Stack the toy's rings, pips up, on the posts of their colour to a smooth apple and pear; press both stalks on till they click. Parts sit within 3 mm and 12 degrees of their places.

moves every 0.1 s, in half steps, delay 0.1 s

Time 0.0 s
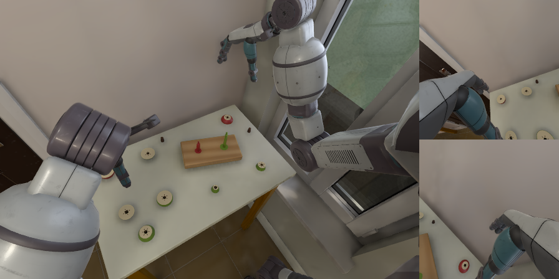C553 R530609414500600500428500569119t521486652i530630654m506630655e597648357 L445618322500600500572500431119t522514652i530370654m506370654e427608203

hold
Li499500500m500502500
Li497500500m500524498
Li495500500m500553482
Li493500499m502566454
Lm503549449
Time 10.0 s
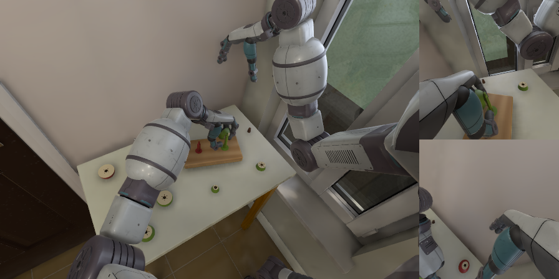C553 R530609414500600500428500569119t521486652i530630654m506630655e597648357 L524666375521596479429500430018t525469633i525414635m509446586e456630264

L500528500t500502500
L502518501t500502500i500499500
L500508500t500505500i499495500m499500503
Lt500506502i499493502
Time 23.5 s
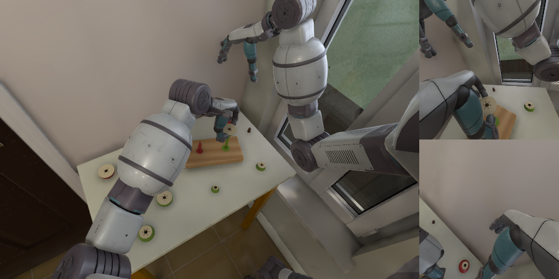C553 R530609414500600500428500569119t521486652i530630654m506630655e597648357 L526646373526596486453500412029t523476636i524409637m509444578e451627260

hold
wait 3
L500502500
L500506500500498500500
L499512497
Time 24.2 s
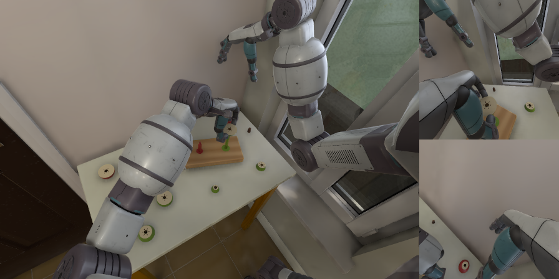C553 R530609414500600500428500569119t521486652i530630654m506630655e597648357 L526646373526596487454500411029t523476636i524409637m509444578e451627260

L499514497
L500516500
L500520500
L500522500
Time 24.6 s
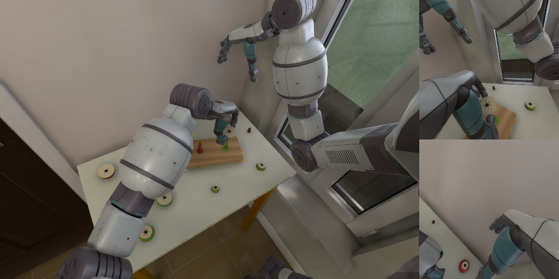C553 R530609414500600500428500569119t521486652i530630654m506630655e597648357 L526649373526596487455500411029t523476636i524409637m509444578e452628259

L500524500
L499534502
L500546500
L500554500
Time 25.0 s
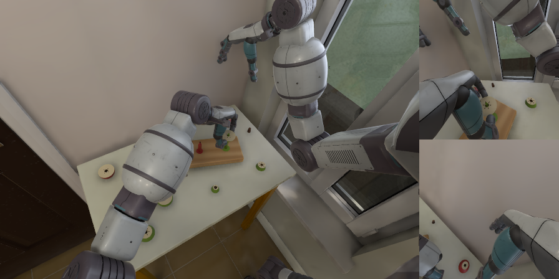C553 R530609414500600500428500569119t521486652i530630654m506630655e597648357 L526656373526596487455500411029t523476636i524409637m509444578e453630257

L500554500
L500548500
L498538499
L498528499
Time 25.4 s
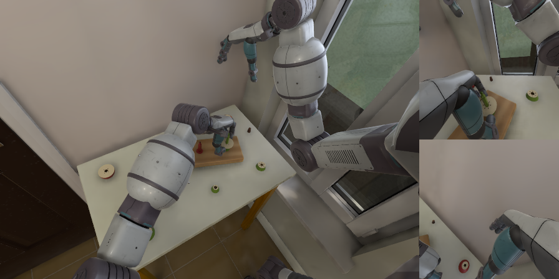C553 R530609414500600500428500569119t521486652i530630654m506630655e597648357 L526667373526595486455500411029t523476636i524409637m509444578e456633255

L500518500t501497499i500502499
Lt500499500i500501500
Lt500500501i500500501
L500498500t499501502i499500502
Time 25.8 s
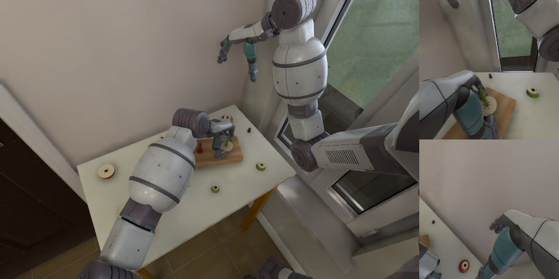C553 R530609414500600500428500569119t521486652i530630654m506630655e597648357 L526670373526596487455500411030t524476636i524408637m509444578e457635253

Lt498500502i500499503
Lt499501503i499499503
Lt498501503i499498504
Lt498501502
